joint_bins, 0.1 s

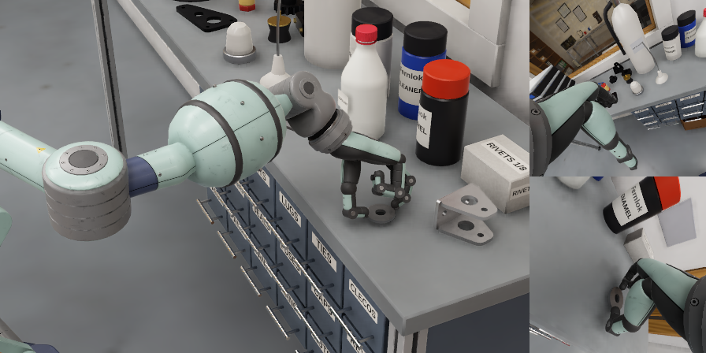R joints 48 82 -45 88 -134 67 -158, 512 -682 6, -16 -43 -89, 94 -34 0, 22, tips 17 21 107, 17 71 108, 7 45 62, -10 42 56. L joints 119 8 -80 101 -97 100 -88, 446 -78 241, 0 0 -100, -100 0 0, 96, tips 15 12 123, 21 -106 124, 4 -106 125, -13 -107 122. Torso joints 327. Camera -269 -1334 763, 54 63 -56, 75 -66 -2

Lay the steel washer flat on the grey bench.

127 128 128 128 128 127 129 19 128 128 128 128 128 128 128 128 128 128 128 128 128 128 128 128 128 128 128 255 128 128 128 128 128 128 128 128 128 128 128 128 128
